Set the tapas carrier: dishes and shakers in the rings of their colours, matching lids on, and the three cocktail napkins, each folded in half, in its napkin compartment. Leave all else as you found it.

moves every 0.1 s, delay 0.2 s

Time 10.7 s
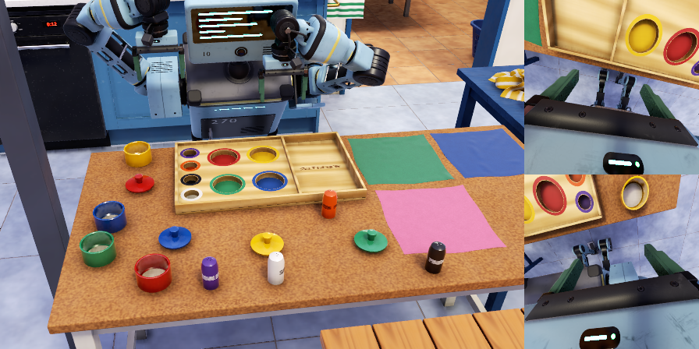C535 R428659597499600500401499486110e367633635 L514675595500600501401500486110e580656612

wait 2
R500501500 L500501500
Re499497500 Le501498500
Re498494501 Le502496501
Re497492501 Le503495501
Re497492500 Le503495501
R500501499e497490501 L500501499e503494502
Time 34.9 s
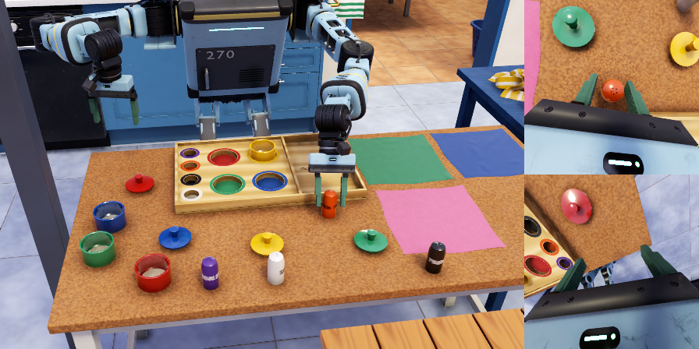C535 R398678566500600500401500512098e346634620 L541706507498585447400500503044e567650608

L500500500500500500495
hold
L500500500500500500495
hold
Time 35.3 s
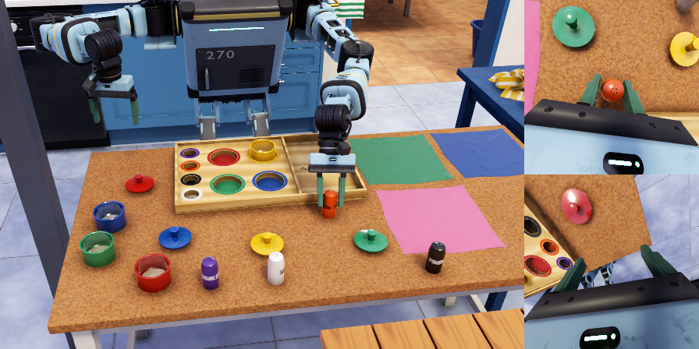C535 R398678566500600500401500512098e346634620 L541706507498585447400500503039e567650608

L500500500500500500495
hold
L500500500500500500495
L500500500500500500504
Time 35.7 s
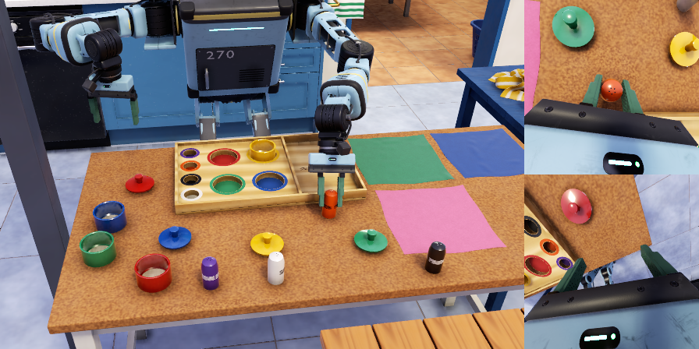C535 R398678566500600500401500512098e346634620 L541706507498585447400500503033e567650608

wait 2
L500497500
L500492500
L500482500
L499475501
L493467504500501500500
L484465508500502500500e506480501
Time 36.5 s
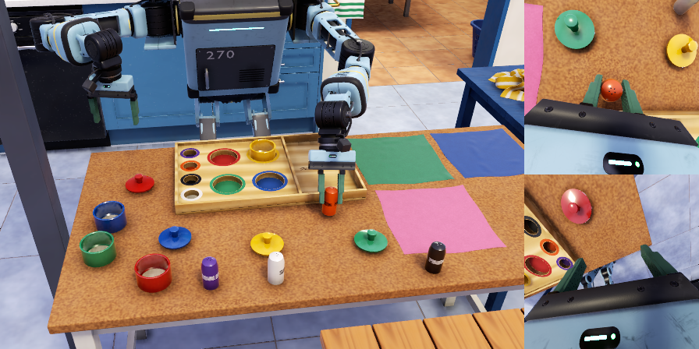C535 R399678566500600500401500512098e346634620 L541699507498585447400500503033e568647608

Re500496501 L474474513500505500500e506483502
L465487518500507500500
L461495519500508500500
L460499519500508500500
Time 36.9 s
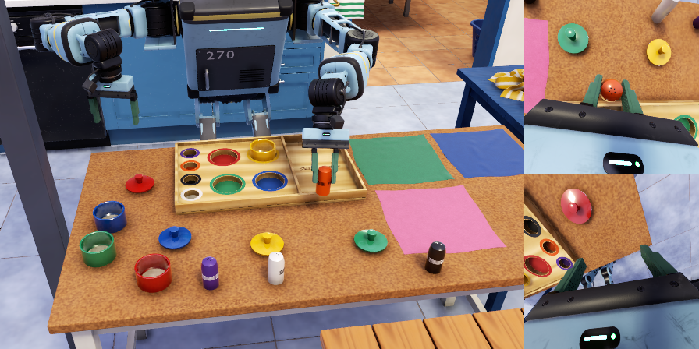C535 R398678566500600500401500512098e346633620 L532688511496585447400500508033e571640609

L459500519500508500500
L458500520500508500500e493497497
L459500520500507500500
L460500520500507500500
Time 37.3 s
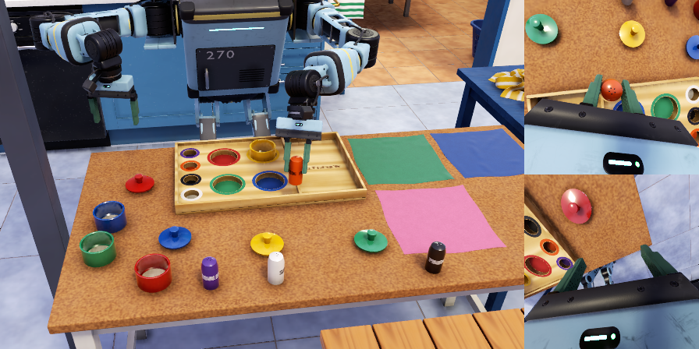C535 R399678566500600500401500512098e346633620 L512688521489585448402500522033e569640608

L460501521501508500500
L460500521501508500500
L459499520500507500500e486498496
L459499520500507500500e483497495
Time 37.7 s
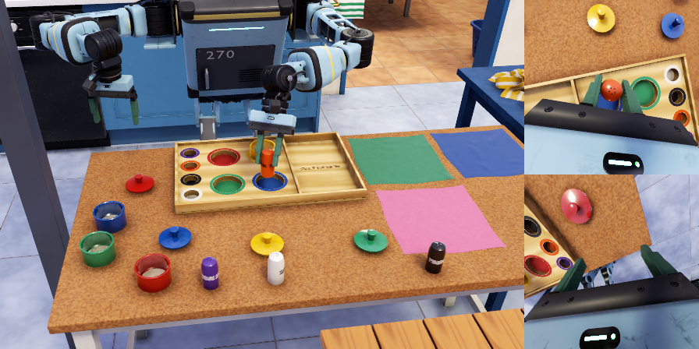C535 R399678566500600500401500512098e346633620 L495688530483585450406500533033e564640607

L459500520500508500500e482498495
L460500520500508500500e482500496
L460500521500508501500e479500495
L460500520500507501500
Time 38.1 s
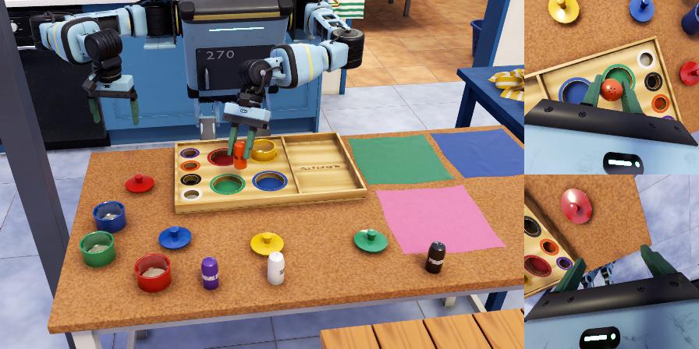C535 R398678566500600500401500512098e346633620 L479688538478585452409500542033e556640604

L460501520500507500500
L460500520500508500500
L460503521500509500500
L463508519500508500500e477502499
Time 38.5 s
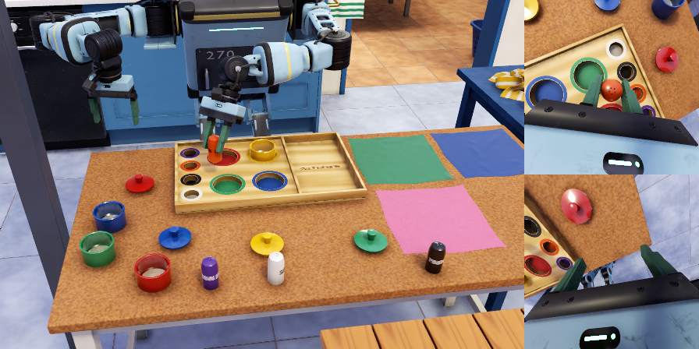C535 R399678566500600500401500512098e346633620 L461688547472585455415500552033e546640603

L473514513500505500500
L485518508
L494516504
L499510501
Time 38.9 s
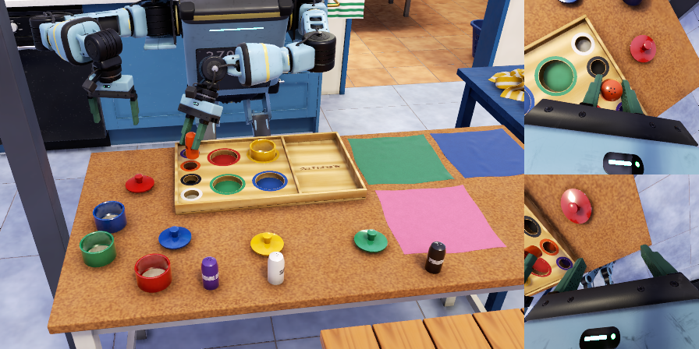C535 R398678566500600500401500512098e346633620 L447693554468585458420500560033e537643603

L500505500
hold
hold
hold
